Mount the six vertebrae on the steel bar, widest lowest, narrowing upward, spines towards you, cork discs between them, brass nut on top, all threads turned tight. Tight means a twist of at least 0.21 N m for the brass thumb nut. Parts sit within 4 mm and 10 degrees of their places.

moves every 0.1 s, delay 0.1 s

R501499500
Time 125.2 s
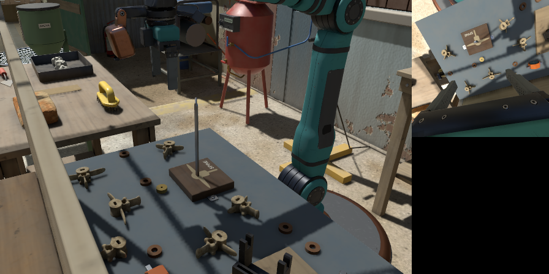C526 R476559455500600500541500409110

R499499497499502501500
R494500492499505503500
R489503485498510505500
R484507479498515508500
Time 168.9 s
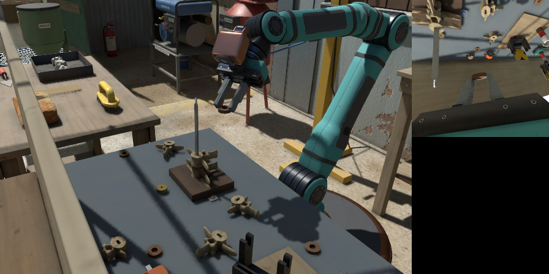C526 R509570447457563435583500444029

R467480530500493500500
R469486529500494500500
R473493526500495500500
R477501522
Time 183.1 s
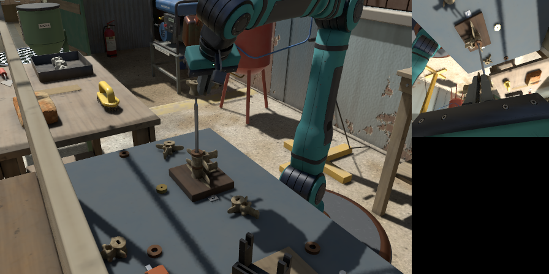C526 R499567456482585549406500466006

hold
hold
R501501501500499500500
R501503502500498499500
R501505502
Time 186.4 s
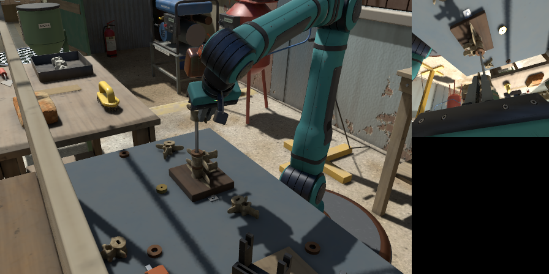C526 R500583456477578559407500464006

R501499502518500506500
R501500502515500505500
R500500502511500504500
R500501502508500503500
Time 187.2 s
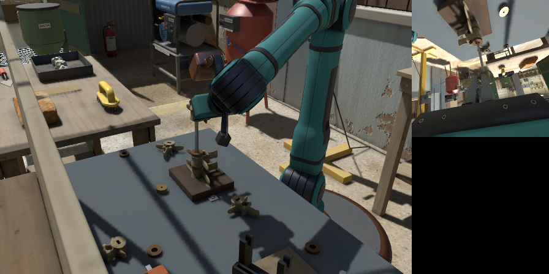C526 R500583456471559575407500464006

R500501502494500498500
R501500502494500498500
hold
hold
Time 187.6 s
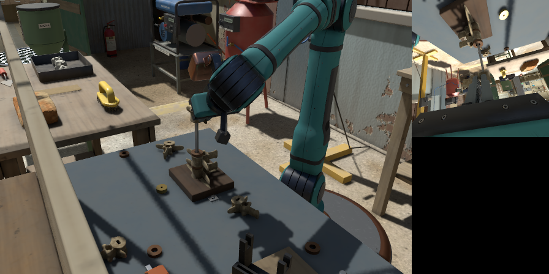C526 R500583456472564572407500464006

hold
R500499501
R500499501499500500500
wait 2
R501509502
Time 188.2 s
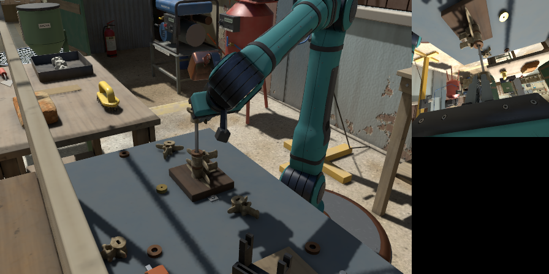C526 R499583456473565571407500464006

R501520502
R500535501
R500544501
R500546501
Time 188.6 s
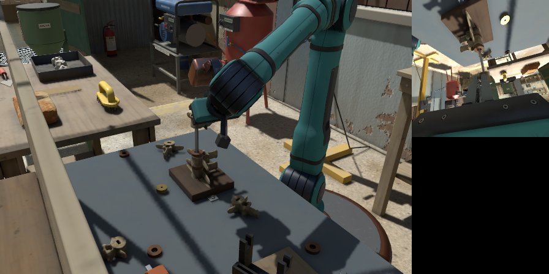C526 R499591456473565571407500464006

R501542502
R501533502
R501524502
R501515501
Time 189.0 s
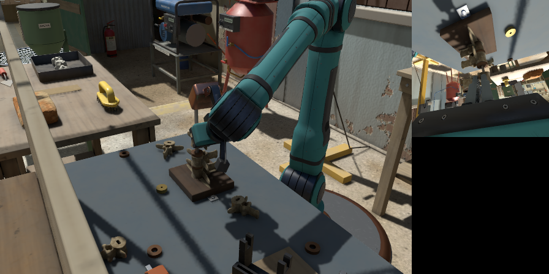C526 R500604456473565571407500464006

R500509501
R500504501
R500502501500500500514
hold
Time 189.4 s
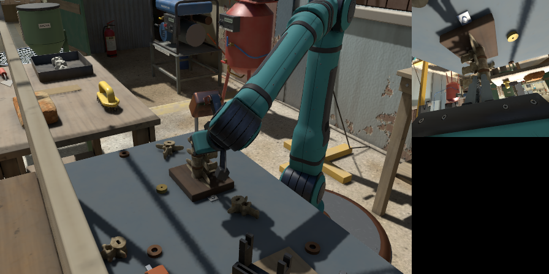C526 R500607456472565571407500464006

hold
R501499501
hold
hold
R503493494
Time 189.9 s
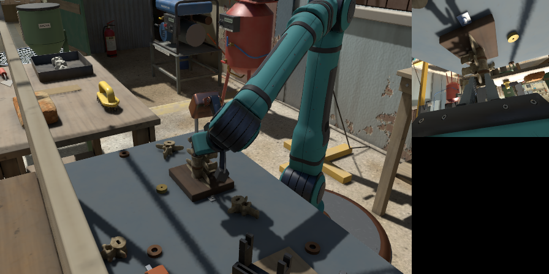C526 R499607457473565571407500464020

R505487487499500500500
R501480483497500499500
R493476485495500498500
R479472491493500497500
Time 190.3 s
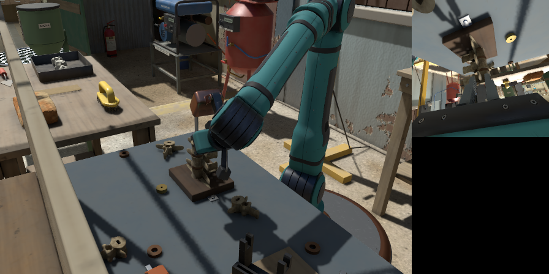C526 R500604452473566570407500464020

R466470499491500497500
R454471508490498496500
R446474516490494496500
R442480524491489496500
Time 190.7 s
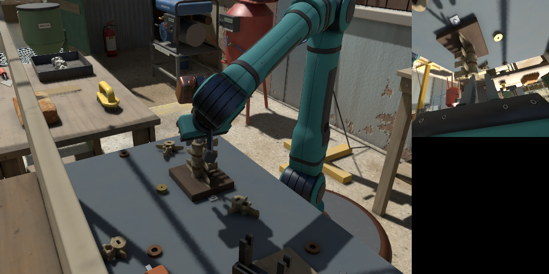C526 R489595452476574563407501463020

R441486530492485497528
R442494536494481498500
R443500541496478499500
R446507545498477500500
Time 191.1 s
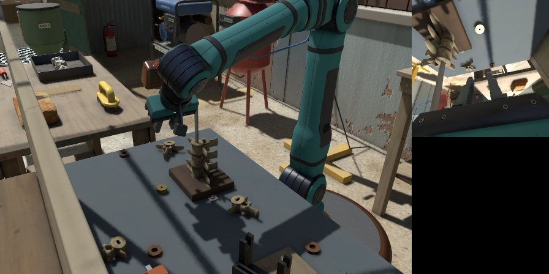C526 R469591461470580552414501448048

R449513547500476502500
R454519548502476504500
R458524549504476505500
R462528549505476507500
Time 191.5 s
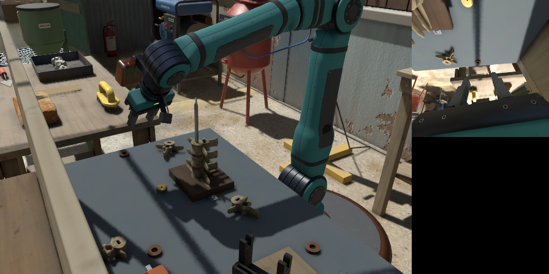C526 R452595475457580542431500428048

R465532548506477509500
R470535547506478511500
R474537545507479511500
R479537539506482511500
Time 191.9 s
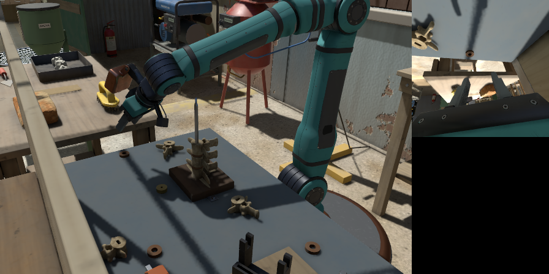C526 R440606491441573533451500413048

R483534532505485510500
R488527522503490508500
R493520514502493506500
R497511507
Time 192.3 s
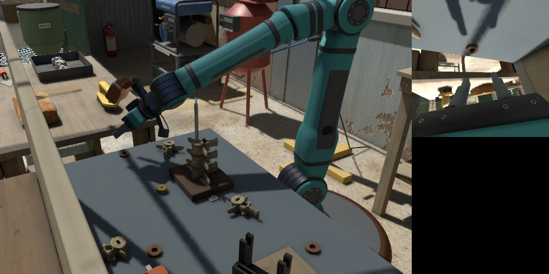C526 R434616501429565527465500406048

hold
hold
hold
hold
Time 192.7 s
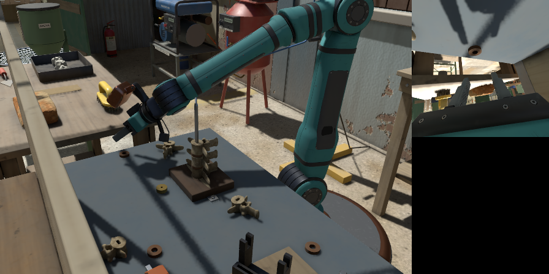C526 R434618502427563525467500406048

R501509500
R501519500
R501529500500499500500
R501532500
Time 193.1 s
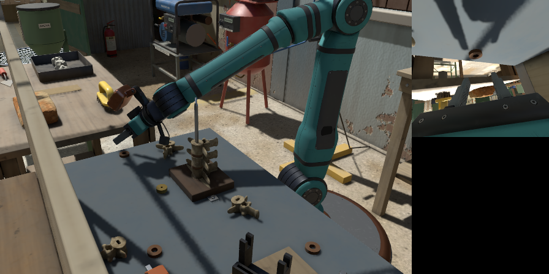C526 R434624502427563525467500406048

R501529500
R501525500
R501518500
R501512500
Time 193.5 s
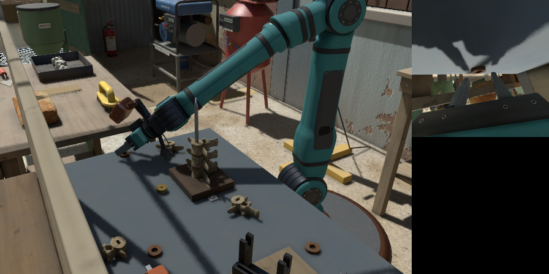C526 R434632502426563525468500405048

hold
hold
hold
R501499500501500500496
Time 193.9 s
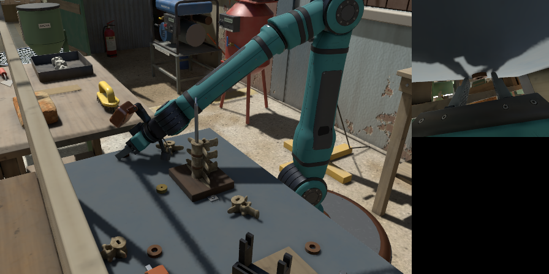C526 R434634502426563525468500405048

hold
R501499500500500500496
hold
R501499500500500500496
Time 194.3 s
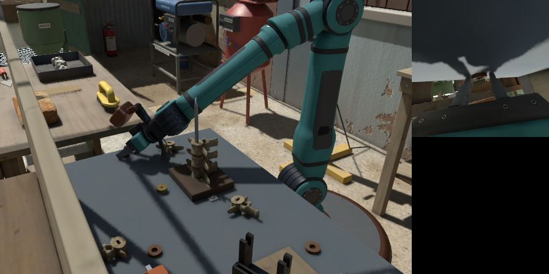C526 R434634502427563525468500405040

hold
R500499500500500500496
hold
R501498501500500501496
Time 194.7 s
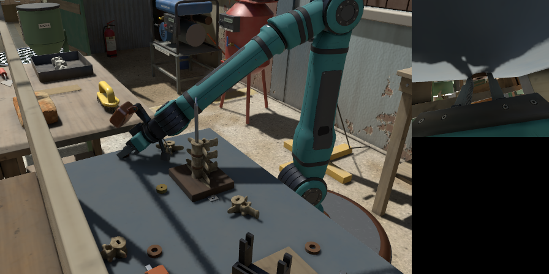C526 R434634502427563525468500405032

hold
R501498500500500500496
R501499500
R500499500500500500496
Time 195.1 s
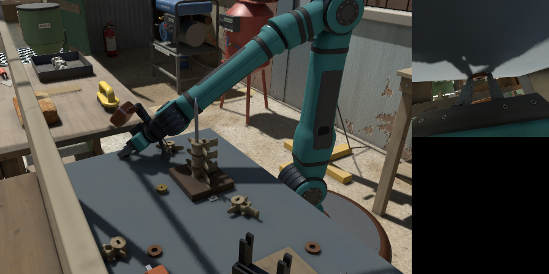C526 R434634502426563525468500405030

hold
hold
hold
R501489500
R502477499
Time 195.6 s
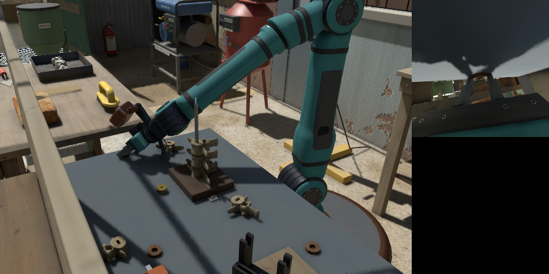C526 R434634502426563525468500405030

R506461497500498500500
R510449494500497500500
R516440490500496500500
R522435486500495500500
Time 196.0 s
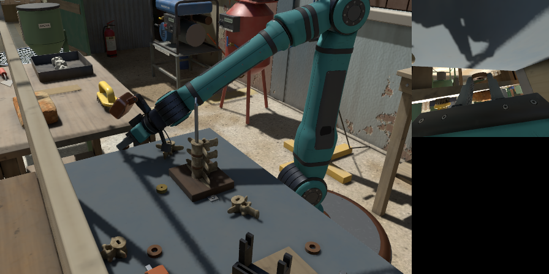C526 R435622501426563524470500405030

R527435482500494500500
R531437479499494500500
R534440477499494500500
R537442475499494500500
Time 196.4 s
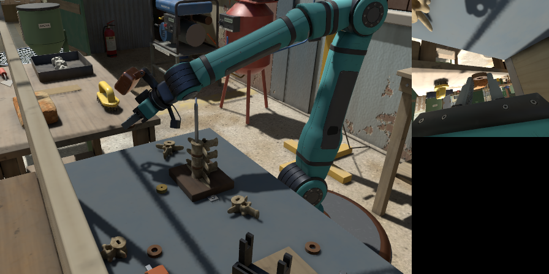C526 R444601495425563519476500403030

R540444473500494500500
R542447472500493500500
R544450470500493500500
R546453469500493500500
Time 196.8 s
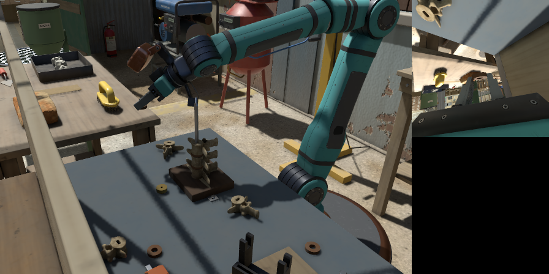C526 R457584486423563514482501402030

R549457468499494500500
R551461467499494500500
R551468466499494500500
R550474466500495500500
